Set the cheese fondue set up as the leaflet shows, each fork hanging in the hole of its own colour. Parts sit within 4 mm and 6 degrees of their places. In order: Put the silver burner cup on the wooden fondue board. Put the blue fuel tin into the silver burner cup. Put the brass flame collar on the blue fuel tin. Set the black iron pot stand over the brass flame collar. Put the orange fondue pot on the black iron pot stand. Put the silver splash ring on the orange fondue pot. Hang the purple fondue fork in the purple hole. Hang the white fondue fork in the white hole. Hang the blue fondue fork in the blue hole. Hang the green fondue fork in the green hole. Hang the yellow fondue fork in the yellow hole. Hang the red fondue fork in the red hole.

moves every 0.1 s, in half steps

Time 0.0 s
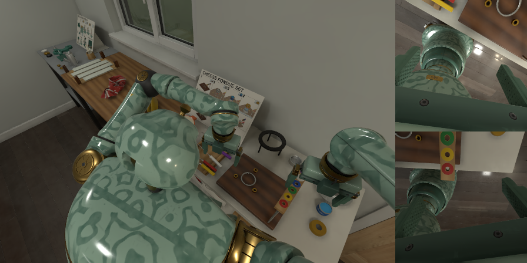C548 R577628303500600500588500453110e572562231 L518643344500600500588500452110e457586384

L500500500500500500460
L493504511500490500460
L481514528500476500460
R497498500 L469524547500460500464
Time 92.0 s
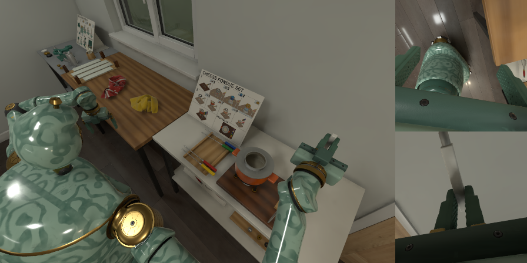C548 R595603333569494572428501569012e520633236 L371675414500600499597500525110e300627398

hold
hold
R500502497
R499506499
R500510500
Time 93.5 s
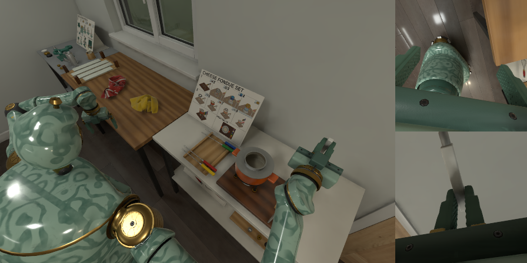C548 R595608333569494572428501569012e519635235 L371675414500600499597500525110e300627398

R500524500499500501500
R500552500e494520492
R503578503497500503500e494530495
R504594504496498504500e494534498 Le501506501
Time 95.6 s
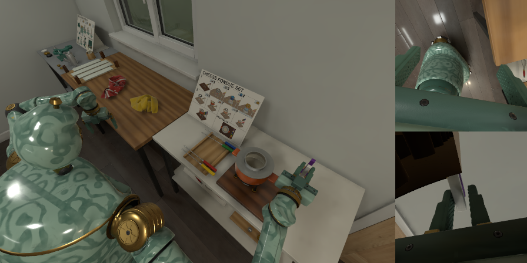C548 R595643333570500572428501570021e515650235 L371675414500600499597500525110e300628398

R499478499
R500462497
R500442497e508464500
R488444511
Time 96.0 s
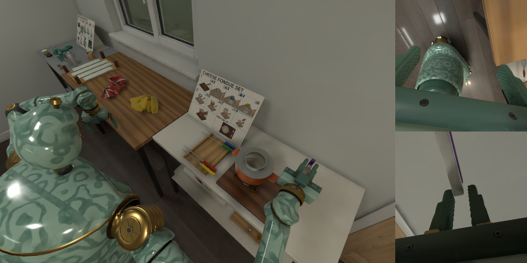C548 R595636333570500572428501570021e516645234 L371675414500600499597500525110e300628398

R465468533
R448488555499502513500
R437498570498504533500
R436508575495508554500e544462553
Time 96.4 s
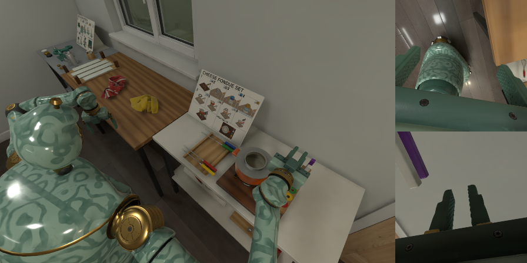C548 R585632344570508571429493571021e521641238 L371675414500600499597500525110e300628398

R440520573494512567500
R447528568493518571500
R451536567491524573500
R451540567490528571500
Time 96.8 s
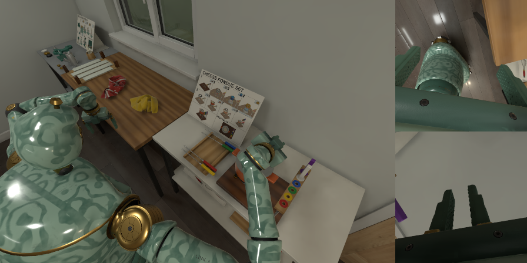C548 R573637359565546561451465579021e531631256 L371675414500600500597500525110e300628398

R451544567490532569500
R453550568487538566500e520442619 Le500502500
R453554568484542563500e507442624
R451558567482546559500e496452625
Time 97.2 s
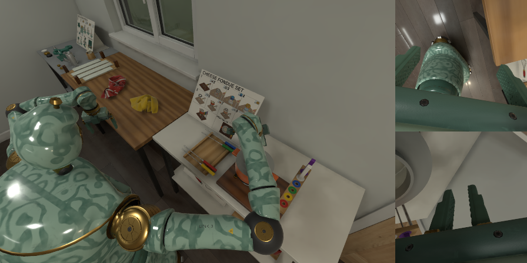C548 R563648374548579539494458591021e535619281 L371675414500600499597500525110e300628398

R453566565481548555500e488466631
R455572562478550552500e477480635
R459578558473552548500e464496637
R469584547473550543500e457512633
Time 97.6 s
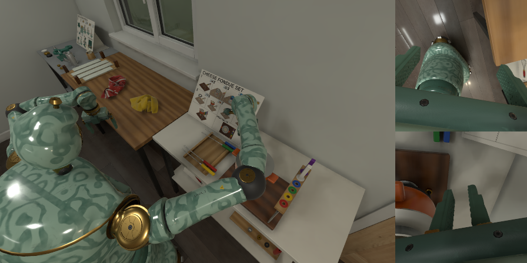C548 R553664387522597510541481589021e530615310 L371675414500600500597500525110e300628398

R481590534474546536500
R489590522476540527500
R498582509484526515500
R506568500492514506500
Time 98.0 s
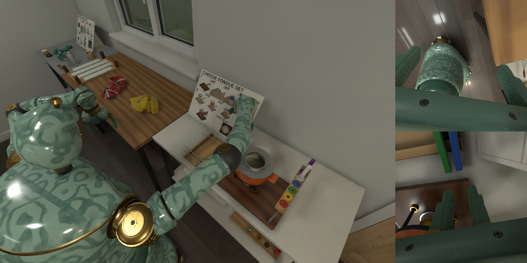C548 R550683393502599489566508575021e520624332 L371675414500600499597500525110e300628398

R511550494
R509534492
R507516495
hold
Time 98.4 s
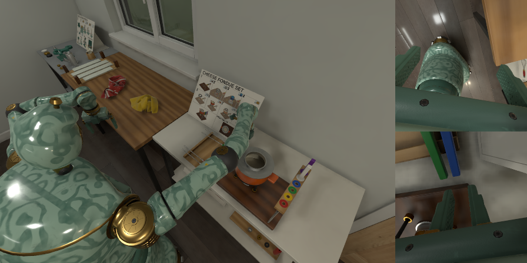C548 R551691391501599487568509573021e519629333 L371675414500600499597500525110e300628398

R500500500
hold
R500500497
R498506496501502501500
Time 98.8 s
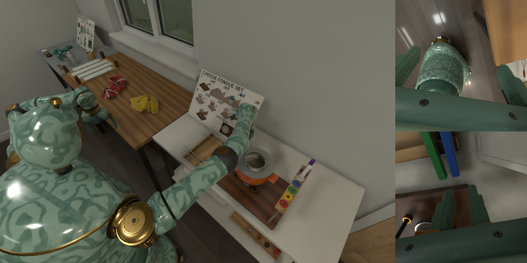C548 R551692392501599487568509573021e519629333 L371675414500600499597500525110e300628398

R497516492501504501500
R495530490500504500500
R498538490
R500534494
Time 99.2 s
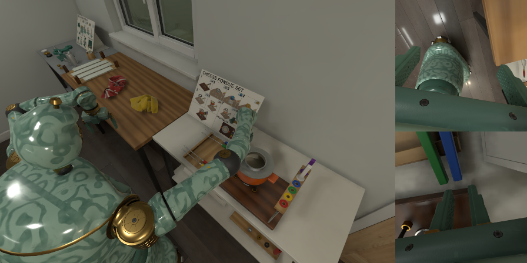C548 R551698390500599488569509572021e521632331 L371675414500600499597500525110e300628398

R500524497
R500514497
R499510499
R495504503
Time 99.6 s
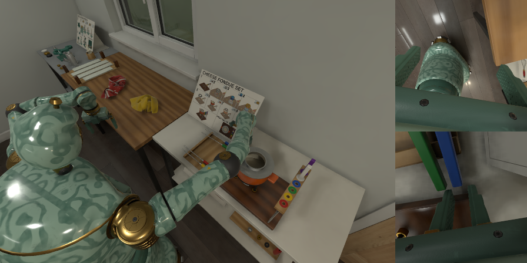C548 R551702389500599488569509572021e521634331 L371675414500600499597500525110e300628398

R491502508
R487500512
R485500514
R485500514
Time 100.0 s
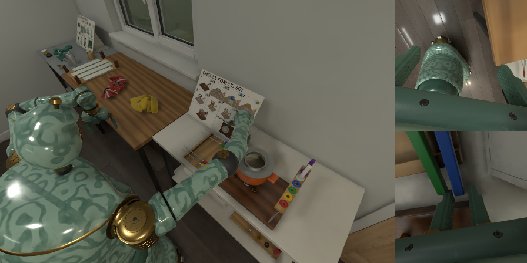C548 R548702392500599488569509572021e519634333 L371675414500600499597500525110e300628398

R488502511
R491500508
R493500505
hold
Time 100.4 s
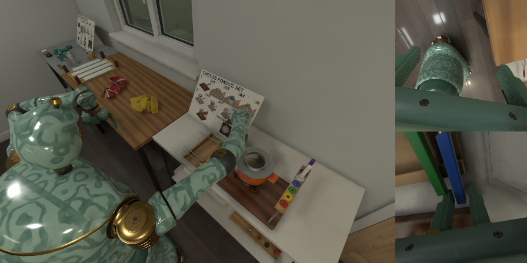C548 R546703394500599488569509572021e518635335 L371675414500600499597500525110e300628398

hold
R500498500500500500479
hold
hold
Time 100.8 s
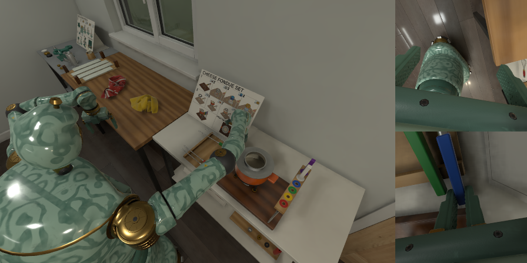C548 R546703394500599488569509572012e518635335 L371675414500600499597500525110e300628398

hold
hold
hold
R501464496e507474493
R502426491501498499500e516450479
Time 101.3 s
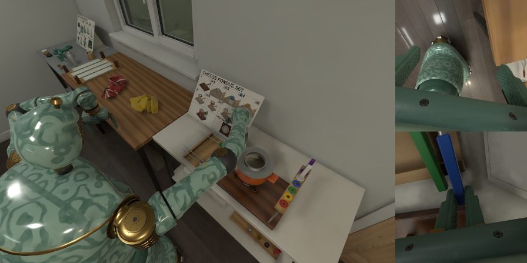C548 R546698394501599488569508572012e518633334 L371675414500600499597500525110e300628398

R507392483509488492500e535426443
R511374475519478482500e549422412
R518368468523472475500e545428393
R522366463525468472500
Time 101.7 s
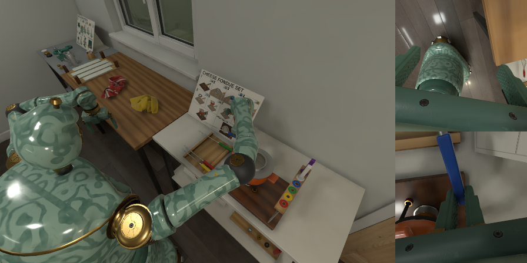C548 R550672389516599504556488582012e527617318 L371675414500600499597500525110e300628398

R524368458525464466500
R526368453525462460500
R527370449523462456500
R531370444523462453500
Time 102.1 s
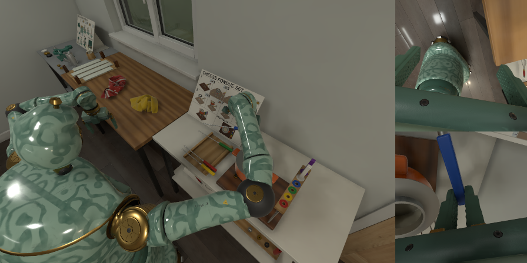C548 R556644379539587529524460589012e533611295 L371675414500600499597500525110e300628398

R533372439521460446500
R534376434518460441500
R536380430516462434500
R537386426514466430500
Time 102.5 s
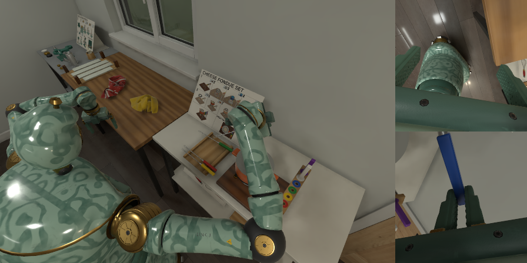C548 R563618365560559554477449583012e534617273 L371675414500600499597500525110e300628398

R539396423513468426500
R539410423510472423500
R538426421507478420500
R539442420502484419500e464576417 Le499500499
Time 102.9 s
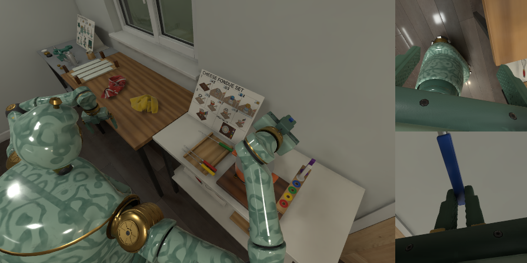C548 R572600348570519569438469572012e530630253 L371675414500600499597500525110e300628398

R549466415497488419500e456582426
R559488413493494427500
R559508421494498452500
R552516439
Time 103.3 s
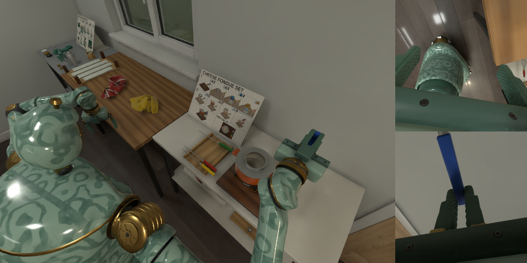C548 R584599332569492572428501569012e521644239 L371675414500600499597500525110e300628398

R540516458
R528510471e493508493
R515504484
hold
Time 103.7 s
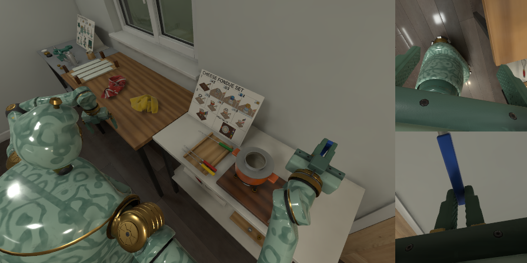C548 R589601327569491572428501569012e518646237 L371675414500600499597500525110e300628398

hold
hold
R500502500
R500506500
R499510499
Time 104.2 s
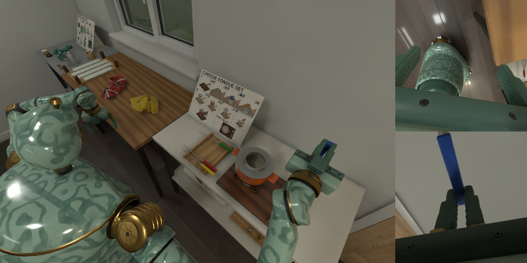C548 R589602327569491572428501569012e518647236 L371675414500600499597500525110e300628398

R499510499499500501500
R499510499
R499510499
R500510500
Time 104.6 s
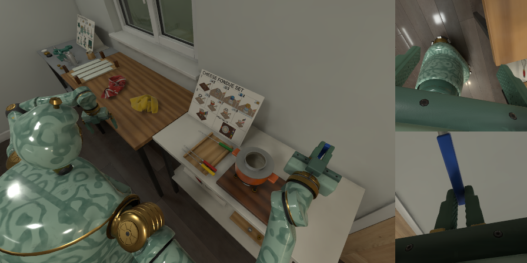C548 R589604327569492572428501569012e517647236 L371675414500600499597500525110e300628398

R500508500
R499506499
R499504499
hold
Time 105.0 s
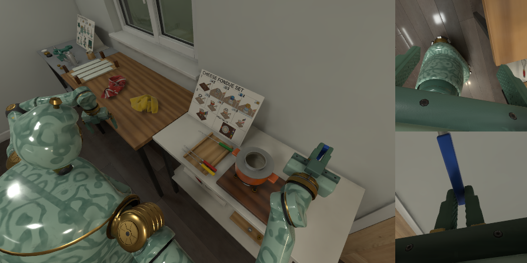C548 R589606327569492572428501569012e517648235 L371675414500600499597500525110e300628398

hold
hold
R500524500
R500552500e484530491
R500578500e477544490
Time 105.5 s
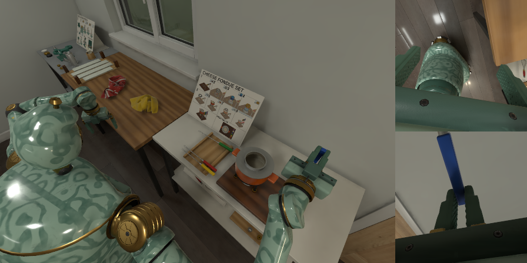C548 R589611327569492572428501570012e515651234 L371675414500600499597500525110e300628398

R500592500e472546489
R499600501e471550493
R499596501
R499578501
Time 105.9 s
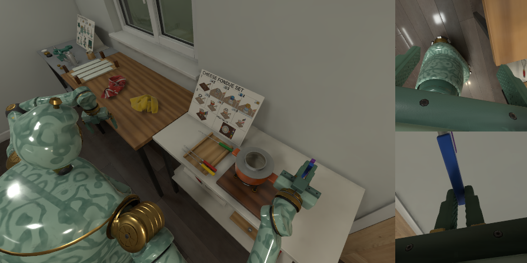C548 R589632327569492572428502570012e509661233 L371675414500600499597500525110e300628398

R499558499
R499536499
R500520500
R499510501501498501500
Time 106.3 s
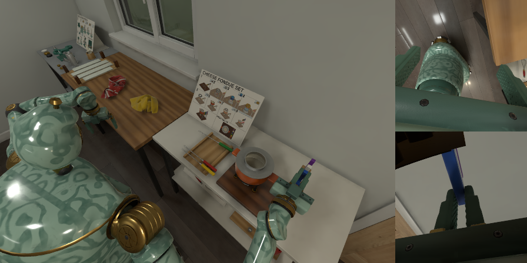C548 R589641326569492572428502570012e507666233 L371675414500600500597500525110e300628398

hold
hold
hold
R499498501501500501510
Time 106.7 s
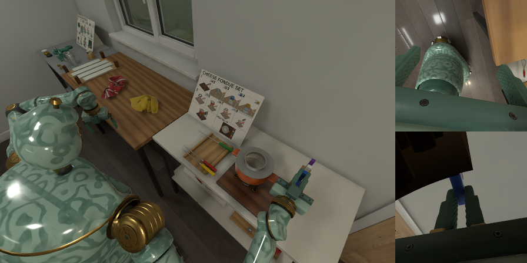C548 R589641326569492572428502569012e507666233 L371675414500600499597500525110e300628398

R499498501501500501509
hold
R500498497
hold
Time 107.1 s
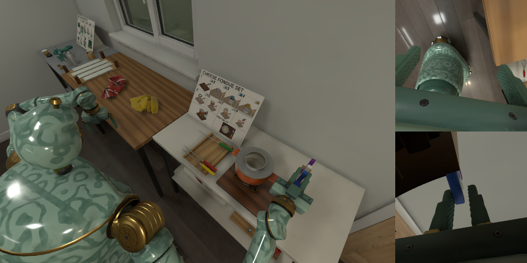C548 R589641327569492572428501569021e507666233 L371675414500600499597500525110e300628398

R499496499
R500490500
R500478500
R499466499
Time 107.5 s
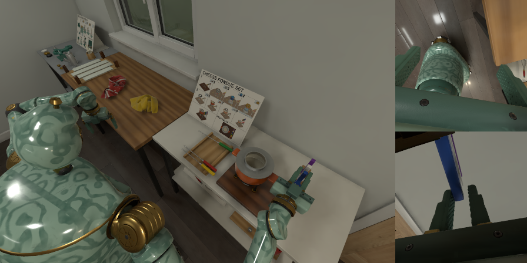C548 R589639327569492572428501569021e507664233 L371675414500600499597500525110e300628398

R499456499
R488458511
R465474533
R445490558502500513500e521500521
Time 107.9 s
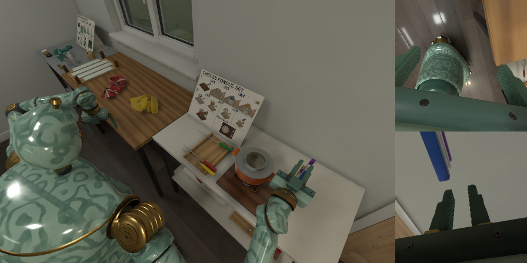C548 R585632330569492572428501569021e510662234 L371675414500600499597500525110e300628398

R432498576505500534500e540460522
R431508583507502552500e557420529
R438520581505506566500e565408542
R448532580501510574500
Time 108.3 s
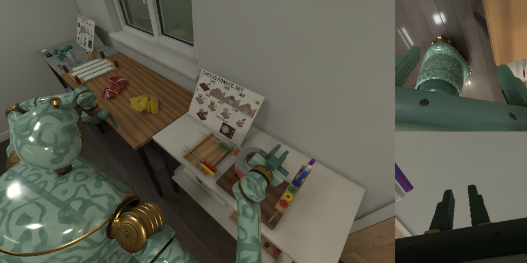C548 R572633347570513570434474570021e521649240 L371675414500600499597500525110e300628398

R451540577497516575500
R453546574494520575500
R452548572491524573500
R452552572488530570500
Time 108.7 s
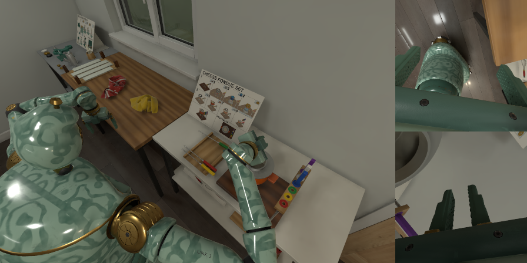C548 R561643363562551560467448579021e532629259 L371675414500600500597500525110e300628398

R450558571484534569500e517404622
R450562571481536566500
R450564568480540562500
R450572565475542558500
